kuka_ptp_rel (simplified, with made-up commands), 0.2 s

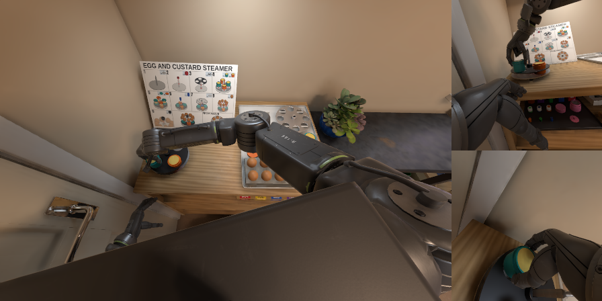R joints 63 -5 -93 73 41 -52 35, 466 206 70, 4 -4 -100, 58 81 -1, 46, tips 13 9 104, 20 67 105, 6 67 105, -8 35 48, -18 34 43. L joints -53 25 6 121 92 -18 -38, 265 218 8, 27 -57 -78, -96 -9 -27, 81, tips 13 10 103, 18 -89 104, 3 -90 105, -11 -90 102, -24 -88 86. Torso joints 798. Base. Head -15 60. Camera 116 -15 631, 48 -13 -87, -26 -97 0

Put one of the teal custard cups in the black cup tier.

R: PTP_REL {A1 -1.55, A2 -0.33, A3 0.73, A4 -1.55, A5 -0.90, A6 0.62, A7 -1.32}
R: GRIP(31.0)
L: PTP_REL {A1 -0.01, A2 0.03, A3 0.06, A4 0.01, A5 0.08, A6 -0.04, A7 -0.01}
